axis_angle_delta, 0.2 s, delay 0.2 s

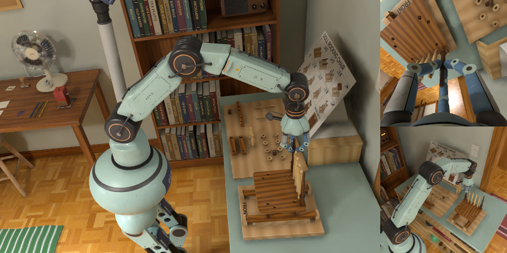R 588 -90 248, 0 -1 -100, 86 51 -1, 6, tips 0 -12 146, 8 5 146, -10 6 146. Base. Camera 379 -1042 1165, -11 77 -63, 99 2 -15

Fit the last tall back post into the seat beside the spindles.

position: 0.0 0.0 -0.6; gripper: 0.0; thumb: 0.0 0.1 0.0; index: -0.1 0.0 0.0; middle: 0.1 0.0 0.0
